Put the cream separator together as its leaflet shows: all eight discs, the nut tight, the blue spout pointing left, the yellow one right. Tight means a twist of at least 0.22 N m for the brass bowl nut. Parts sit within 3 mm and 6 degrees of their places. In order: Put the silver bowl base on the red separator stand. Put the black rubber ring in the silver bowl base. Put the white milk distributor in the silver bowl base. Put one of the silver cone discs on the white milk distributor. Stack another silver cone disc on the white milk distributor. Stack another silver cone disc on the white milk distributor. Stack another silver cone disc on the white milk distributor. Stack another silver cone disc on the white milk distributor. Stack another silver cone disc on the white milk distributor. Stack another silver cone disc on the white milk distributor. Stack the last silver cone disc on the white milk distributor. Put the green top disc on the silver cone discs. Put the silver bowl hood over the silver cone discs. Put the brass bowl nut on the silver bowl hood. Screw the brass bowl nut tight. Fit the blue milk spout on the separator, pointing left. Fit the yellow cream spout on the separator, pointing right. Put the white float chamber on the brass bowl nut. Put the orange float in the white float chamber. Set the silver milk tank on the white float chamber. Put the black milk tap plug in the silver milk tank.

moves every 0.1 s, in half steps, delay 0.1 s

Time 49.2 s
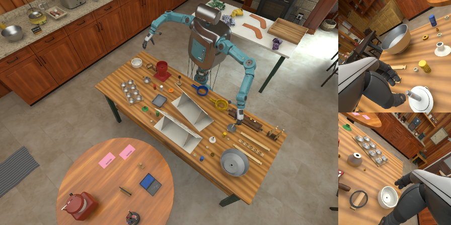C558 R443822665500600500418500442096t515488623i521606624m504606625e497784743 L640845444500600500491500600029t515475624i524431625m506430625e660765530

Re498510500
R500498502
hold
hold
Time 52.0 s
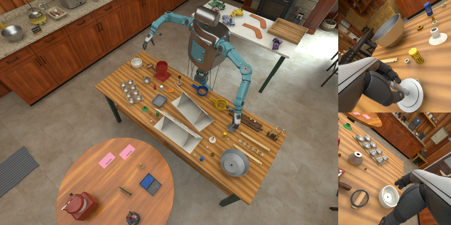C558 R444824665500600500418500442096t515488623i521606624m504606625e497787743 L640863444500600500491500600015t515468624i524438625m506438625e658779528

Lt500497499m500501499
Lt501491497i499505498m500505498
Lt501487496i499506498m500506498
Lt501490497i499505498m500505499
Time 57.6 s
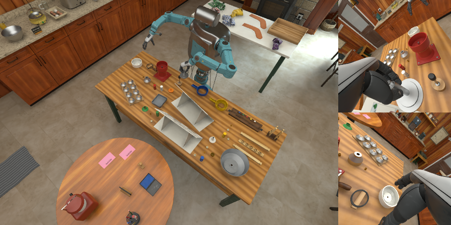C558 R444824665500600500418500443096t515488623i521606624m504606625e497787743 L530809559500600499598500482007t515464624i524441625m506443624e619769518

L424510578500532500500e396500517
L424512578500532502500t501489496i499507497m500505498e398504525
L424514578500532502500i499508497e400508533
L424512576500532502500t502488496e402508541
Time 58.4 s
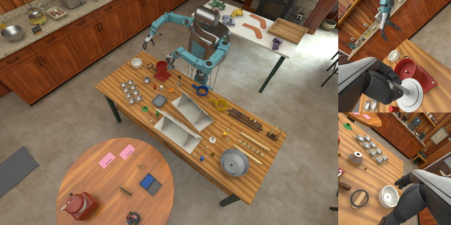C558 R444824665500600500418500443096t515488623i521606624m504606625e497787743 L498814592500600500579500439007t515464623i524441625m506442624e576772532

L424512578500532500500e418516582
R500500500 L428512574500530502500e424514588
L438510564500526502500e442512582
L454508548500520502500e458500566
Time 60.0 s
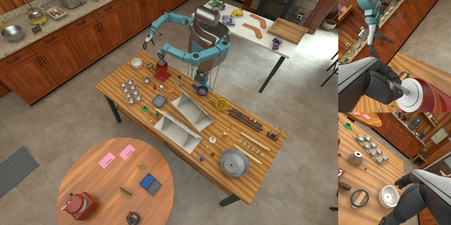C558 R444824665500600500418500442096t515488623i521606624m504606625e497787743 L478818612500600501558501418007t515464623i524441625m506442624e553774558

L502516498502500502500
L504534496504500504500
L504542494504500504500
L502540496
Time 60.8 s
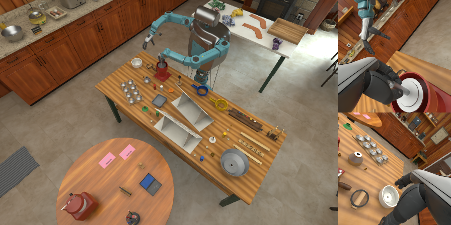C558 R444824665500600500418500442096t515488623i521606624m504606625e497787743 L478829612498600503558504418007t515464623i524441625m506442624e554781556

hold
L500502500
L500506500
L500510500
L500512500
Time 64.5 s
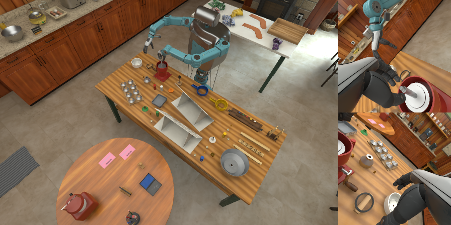C558 R442832658500600500433500426093t515493624i524600625m506601625e494795737 L479817610498600502563503422027t515474624i524432625m506432625e555774553

R496552460500464502500t500499500i500501500 L562468416500486498500e568478420
R496554464500464500500 L566476412500486498500e574484424
R496558476500462500500 L566482412500486498500e580490430
R498560486498462500500 L566484410500486498500e582492438
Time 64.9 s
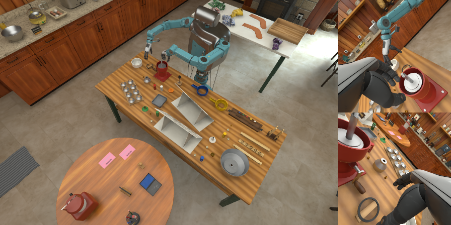C558 R441843649500600501456501410093t515493624i524601625m506601625e492803729 L491809595498600502571503429027t515474624i524432625m506432625e568769538

R500562494500462500500 L568484410500486498500e586494444
R500564498500464502500 L568484410500486498500e586496452
R500560500500466502500 L566484410500488498500e586496460
R500554502500470500500 L566482412500488498500e590494466
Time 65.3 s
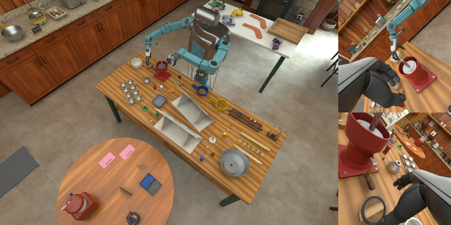C558 R441856647500600500482500402092t515493625i524601625m506601625e491808723 L505806576498600502578503437027t515474624i524432625m506432625e586768526

R500532500500480500500 L568482412498486498500
L568484410498486498500
L568484412500486496500
L566482412500486496500
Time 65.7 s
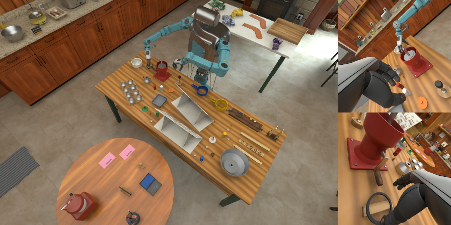C558 R441864647500600500497500400092t515493625i524601625m506601625e491811719 L519802557498600501584502445027t515474624i524432625m506432625e605767519

L566482412498486498500
L564484412498486498500
L556486426500488498500e558496502
L542490442500490498500e546494504
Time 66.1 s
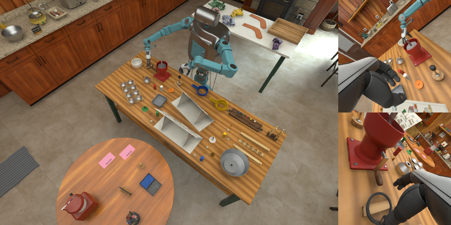C558 R441863647500600500497500400092t515493625i524601625m506601625e491811719 L532798538499600500589501454027t515474624i524432625m506432625e622768518

L524494468
hold
hold
L498500500
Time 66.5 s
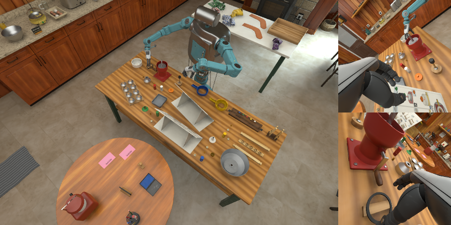C558 R441863647500600500496500400092t515493625i524601625m506601625e491811719 L539797530500600501591500458027t515474624i524432625m506432625e628767518

hold
R500510500
R500530500
R500546500
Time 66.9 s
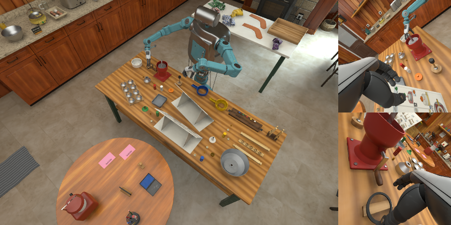C558 R441864647500600500496500400092t515493625i524601625m506601625e491811719 L538797530500600500591500458027t515474624i524432625m506432625e628767518

R500552500
R500544500
R500530498
R500516500
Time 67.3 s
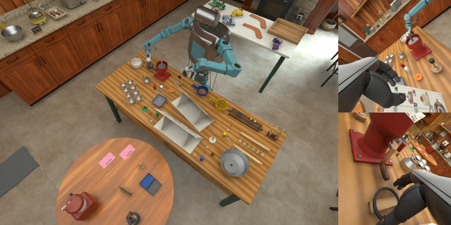C558 R441874647500600500496500400092t515493625i524601625m506601625e493815716 L538797530500600500591500458027t515474624i524432625m506432625e628767518

hold
hold
Rt500502500i500497500m500497500
Rt500508500i500492500m500492500
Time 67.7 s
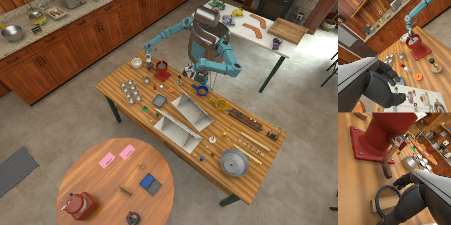C558 R441876647500600500496500400092t515493625i524600625m506601625e493816715 L538797530500600500591500458027t515474624i524432625m506432625e628767518

Rt500511500i500489500m500488500
Rt499500500i500501500m500499500
Rt499500500i500501500m501500500
Rt500501500i500499500m501500500
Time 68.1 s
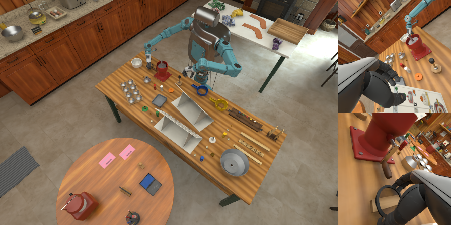C558 R441876647500600500496500400079t515499625i524594626m506593625e493816716 L538797530500600500591500458027t515474624i524432625m506432625e628767518

Rt500503500m500498500
Rt500499500i500499500
Ri500496500m500496500
Rt500499500i500501500m500499500
Ri500501500
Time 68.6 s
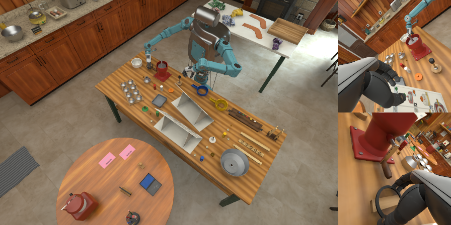C558 R441876647500600500496500400076t515499625i524591626m507591625e493816716 L538797530500600500591500458027t515474624i524432625m506432625e628767518

hold
Rt500501500m500501500
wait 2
R500488500500502500500t500503500i500496500m500497500
R500472500500504500500
R500442500500506500500t500498500i500501500m500499500
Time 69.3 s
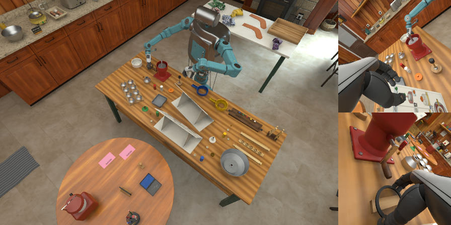C558 R441875647500600500496500400076t515500625i524592626m507592625e493815716 L538797530500600500591500458027t515474624i524432625m506432625e628767518

R500416500500510500500t500499500m500501500
R500398500500512500500t500500499i500501500m500499500
R502392498500514500500t500501500m500499500
R508396490500514500500t500501500
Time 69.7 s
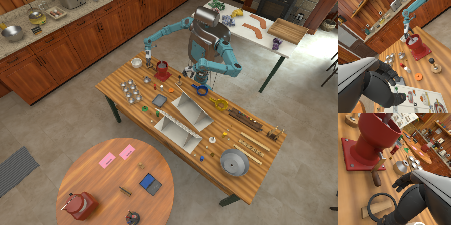C558 R441859647500600500489500401076t515500625i524592626m507591625e492810721 L538797530500600500591500458027t515474624i524432625m506432625e628767518

R520410482500512498500t500504500i500497500m500499500
R516446486500508498500t500501500i500501500
R506480494t500499500i500501500
Rt500499500i500501500
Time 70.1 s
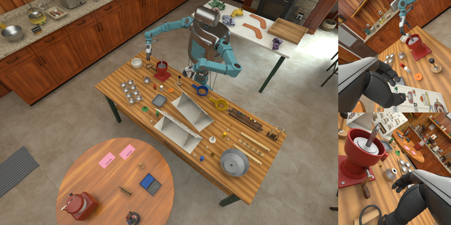C558 R444841645500600500481500402071t515503625i524590626m507589625e489804724 L538797530500600500591500458027t515474624i524432625m506432625e628767518

Rt500501500i500499500
R500500500t500502500
hold
Rt500499500i500501500m500503500
R492500508t500493500i500507500m500509500
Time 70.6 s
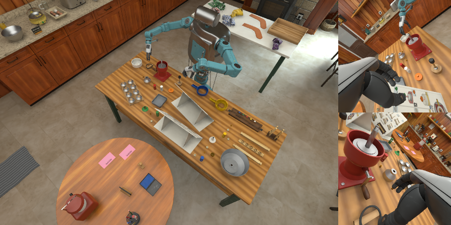C558 R444841645500600500481500402072t515503625i524591626m506589625e489804724 L538797530500600500591500458027t515474624i524432625m506432625e628767518

R482500518t500490500i500510500m500511500
R482500516
R492500508
hold
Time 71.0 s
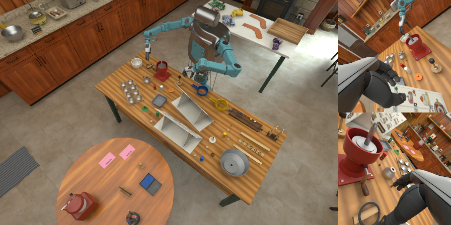C558 R441841647500600500481500402091t515494625i524600626m507599626e489803724 L538797530500600500591500458027t515474624i524432625m506432625e628767518

R500500500
hold
R498506500
R492524498
R488548496
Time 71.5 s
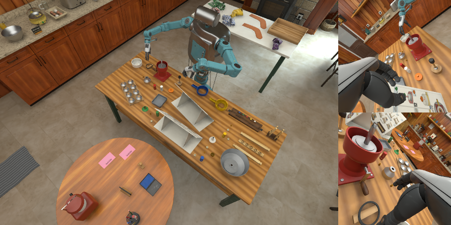C558 R441841647500600500481500402092t515493625i524601626m507600625e489803724 L538797530500600500591500458027t515474624i524432625m506432625e628767518

R490576498
R496590500
R498582500
R500560500
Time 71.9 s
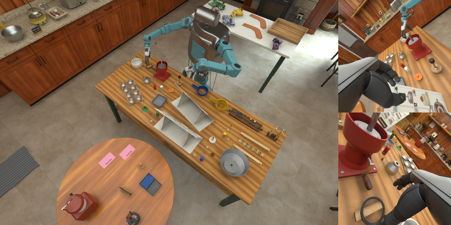C558 R439855647501600500481500402092t515493625i524601626m507600625e491809721 L538797530500600500591500458027t515474624i524432625m506432625e628767518

R500532500
hold
hold
R502518500
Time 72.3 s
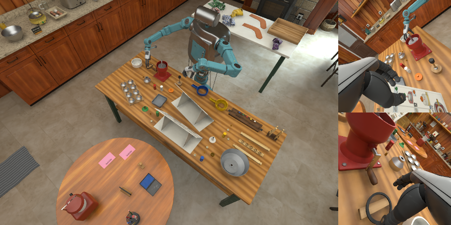C558 R439863647500600500481500402092t515493625i524601626m507600625e492812720 L538797530500600500591500458027t515474624i524432625m506432625e628767518

R502538502
R500552502
R500550500
R500538500
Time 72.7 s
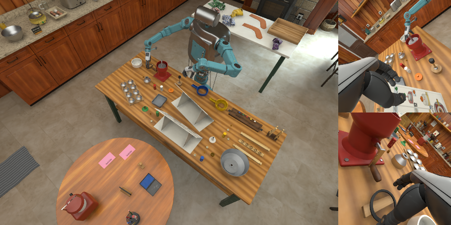C558 R439870647500600500481500402092t515493625i524601626m507600625e493814719 L538797530500600500591500458027t515474624i524432625m506432625e628767518

R500522500
R500510500
hold
hold
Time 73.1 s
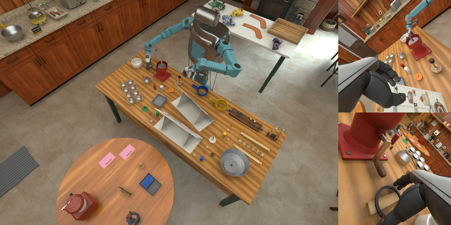C558 R439876647500600500481500402092t515493625i524601626m507600625e494816717 L538797530500600500591500458027t515474624i524432625m506432625e628767518

Rt500502500i500498500m500498500
Rt500507500i500492500m500492500
Rt500511500i500489500m500488500
Rt500506500i500496500m500500499
Rt500499500i500502500m500501500
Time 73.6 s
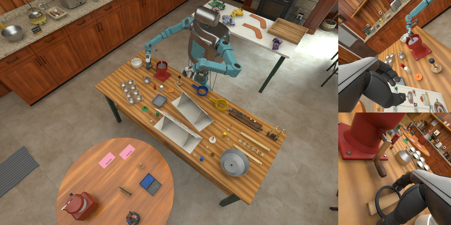C558 R439876647500600500481500402078t515500625i524593626m507593625e494816717 L538797530500600500591500458027t515474624i524432625m506432625e628767518

Rt500499500i500501500m500499500
hold
Rt500502500
Rt500502500i500498500m500496500
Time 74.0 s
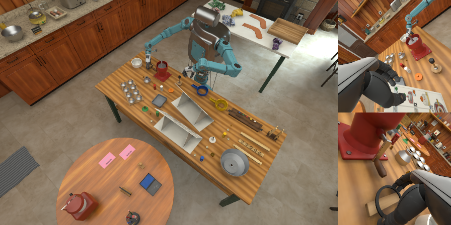C558 R439876647500600500481500402077t515500625i524593626m507592625e494816717 L538797530500600500591500458027t515474624i524432625m506432625e628767518

Rt500503500i500497500
Rt500498500i500497500m500501500
Rt500499500i500501500m500499500
hold
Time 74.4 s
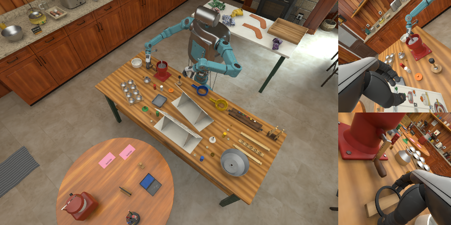C558 R439876647500600500481500402073t515502625i524590626m506590625e494816717 L538797530500600500591500458027t515474624i524432625m506432625e628767518

Rt500501500
hold
hold
R500488500
R500472500
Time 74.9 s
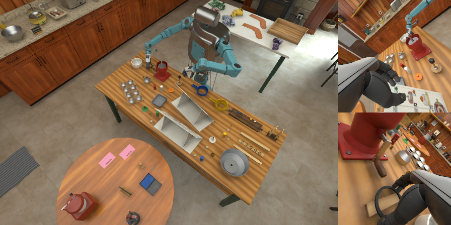C558 R439875647500600500481500402075t515501625i524592626m506590625e494816717 L538797530500600500591500458027t515474624i524432625m506432625e628767518

R500440500
R500414500
R500396500
R502392498
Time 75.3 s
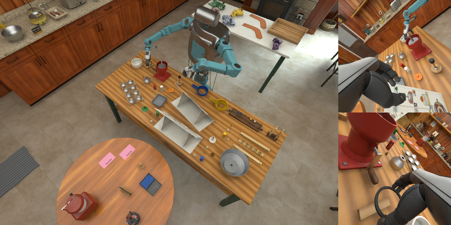C558 R439861647500600500481500402075t515501625i524592626m506590625e493812720 L538797530500600500591500458027t515474624i524432625m506432625e628767518

R512398490500502500500
R524408478500504500500
R544420462500508500500
R558428448500510498500
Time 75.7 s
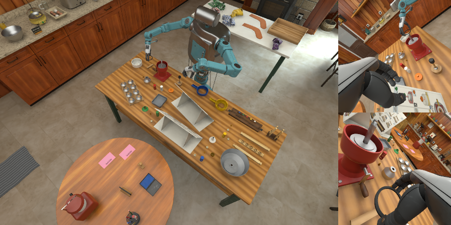C558 R443841644499600500478500402075t515501625i524592626m506590625e490805723 L538797530500600500591500458027t515474624i524432625m506432625e628767518

R568436440500510498500
R570438438500512498500
R572440438500512500500
R574444436498512500500
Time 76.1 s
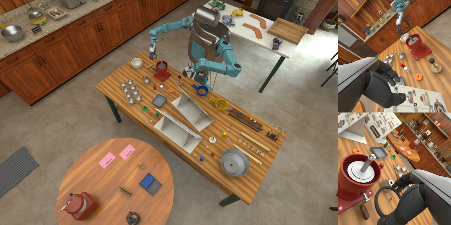C558 R457827631500600501470501405075t515501625i524592626m506590625e487804718 L538797530500600500591500458027t515474624i524432625m506432625e628767518

R576456432498512498500
R576468432500512498500
R568480440500512500500
R554492454500510500500
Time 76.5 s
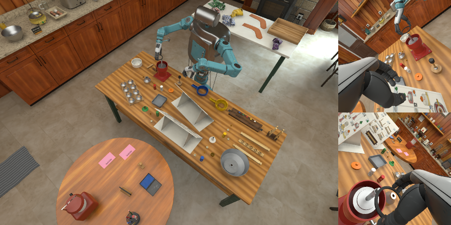C558 R472818617500600500462500408075t515501625i524592626m506590625e483805705 L538797530500600500591500458027t515474624i524432625m506432625e628767518

R530498476
hold
R500500500
hold
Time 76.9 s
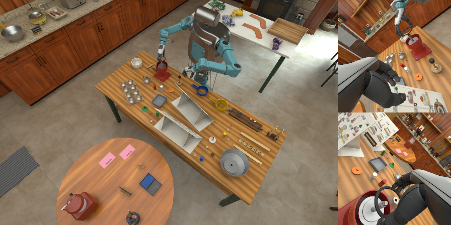C558 R478818613500600500459500409075t515501625i524592626m506590625e483806697 L538797530500600500591500458027t515474624i524432625m506432625e628767518

hold
R500522500496500502500
R500544502490500504500
R502556502488500504500
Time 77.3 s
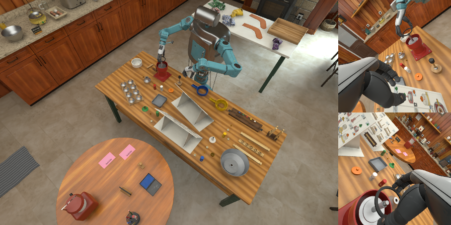C558 R478821612499600498459498409075t515501625i524592626m506590625e483806698 L538797530500600500591500458027t515474624i524432625m506432625e628767518

R502556502488500506500
R502558502488500506500
R502556502488500506500
R500550502
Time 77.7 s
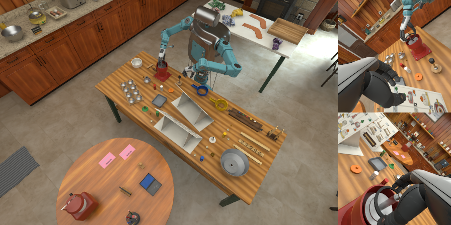C558 R478833613495599490459489410075t515500625i524592626m506590625e488813706 L538797530500600500591500458027t515474624i524432625m506432625e628767518

R500538500
R500522500
Rt500499500m500501500
R500496498510500496500t500498500i500502500
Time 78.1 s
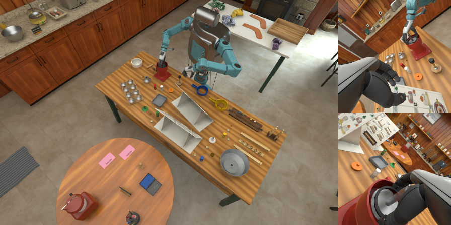C558 R478839613494599488459486410076t515500625i524592626m506590625e492817710 L538797530500600500591500458027t515474624i524432625m506432625e628767518

R500488498518500492500t500497500m500502500
R500488496514500494500
hold
hold
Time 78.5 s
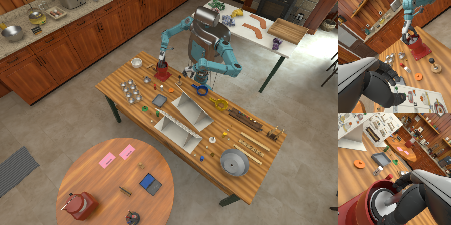C558 R478838612498600496459496409079t515499625i524594626m507592625e489815705 L538797530500600500591500458027t515474624i524432625m506432625e628767518

hold
Rt500498500
R500484502500506500500t500503500i500496500m500495500
R500456502500516498500t500509500i500491500m500489500
R498434504500524498500i500490500m500488500
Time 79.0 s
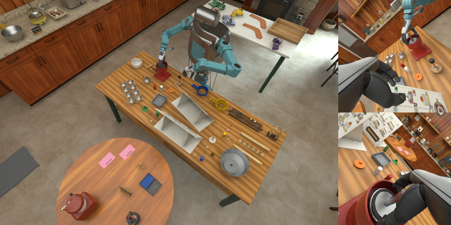C558 R478836613498600496457496410078t515499625i524593626m506592625e489815705 L538797530500600500591500458027t515474624i524432625m506432625e628767518

R494426508500528498500t500508500i500490500m500488500
R482434526500532498500t500508500i500490500m500489500
R464450554500536498500t500508500i500489500m500495500
R452468576500538500500t500508500i500495500m500496500
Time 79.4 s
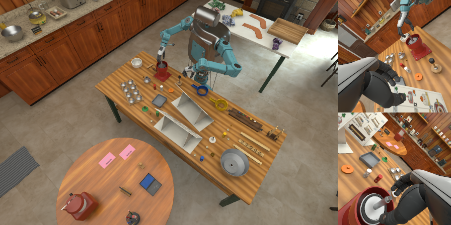C558 R476822615499600496440496420053t515510625i524580626m506576626e486810700 L538797530500600500591500458027t515474624i524432625m506432625e628767518

R448480584500538500500t500509500i500496500e500474566
R448488586502536498500t500504499i500496499m500496499
R446490586502536498500i500498500m500499500
R446488584502538498500t500502500
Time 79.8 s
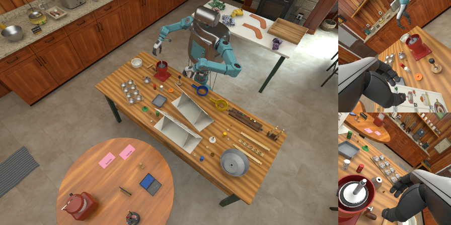C558 R466817632499600496421497439038t515519625i524573626m506572625e486805713 L538797530500600500591500458027t515474624i524432625m506432625e628767518

R446488584502538498500t500502500i500501500
R446490586502538498500
R446490586500538500500
R446488586500538500500
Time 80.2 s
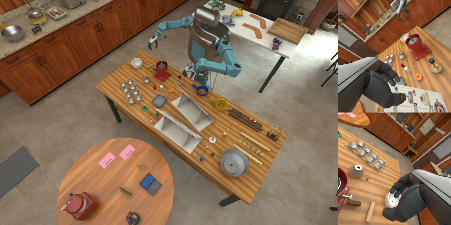C558 R455815650500600497407499463036t515521625i524572625m506572625e488800725 L538797530500600500591500458027t515474624i524432625m506432625e628767518

R448488584502538500500
R448488584502538498500
R446488584502538498500
R446488586502538500500
